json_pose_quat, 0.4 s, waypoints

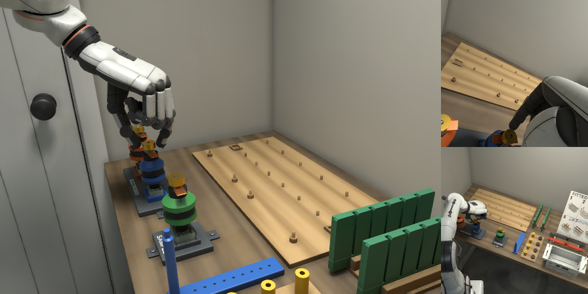R 515 -51 988, 1 0 -100, 72 -70 1, 15, tips 22 41 176, 22 91 178, 10 63 100, -14 58 89, -31 58 79. Camera 155 -610 1228, 65 66 -38, 69 -72 -5
{"arm": {"position": [0.515, -0.051, 0.988], "rotation": [0.001, 0.921, 0.389, 0.005], "gripper": 0.015, "thumb": [0.022, 0.041, 0.176], "index": [0.022, 0.091, 0.178], "middle": [0.010, 0.063, 0.100], "ring": [-0.014, 0.058, 0.089], "little": [-0.031, 0.058, 0.079]}}

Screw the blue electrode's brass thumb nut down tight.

{"arm": {"gripper": 0.000, "thumb": [0.003, 0.052, 0.177], "index": [0.040, 0.080, 0.178], "ring": [-0.014, 0.058, 0.088]}}
